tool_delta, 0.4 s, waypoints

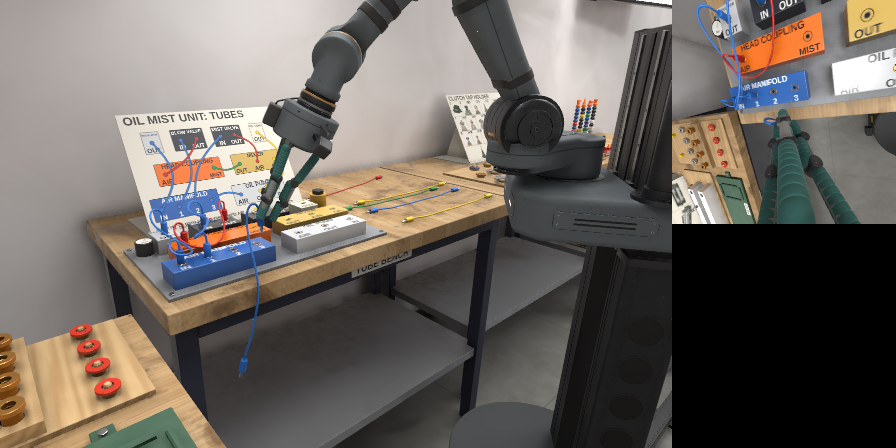R -126 242 764, -44 90 -3, 32 19 93, 15. Base. Camera 1184, 0 33 94, 100 0 0

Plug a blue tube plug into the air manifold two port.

R543503541506504501493
